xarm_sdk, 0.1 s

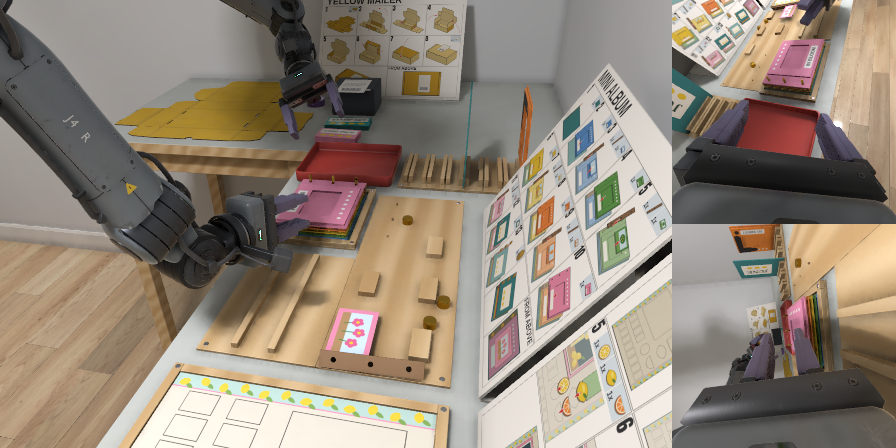R 170 -222 77, 87 46 -19, -11 -19 -98, 30. L 324 58 107, -14 -82 -55, -82 41 -40, 94. Base. Camera -50 -876 463, 34 79 -52, 90 -43 -5
right.set_servo_cartesian([169.6, -222.0, 76.5, -100.7, -6.5, -60.6])
right.set_gripper_position(267)
left.set_servo_cartesian([324.2, 57.8, 106.7, -144.0, -46.7, -144.3])
left.set_gripper_position(850)
base.move(0.0, 0.0, 0.0)

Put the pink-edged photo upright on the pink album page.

right.set_servo_cartesian([165.4, -245.8, 84.7, -107.2, -13.2, -50.4])
right.set_gripper_position(580)
left.set_servo_cartesian([324.6, 57.2, 106.9, -144.0, -46.7, -144.3])
base.move(0.0, -0.1, 0.0)
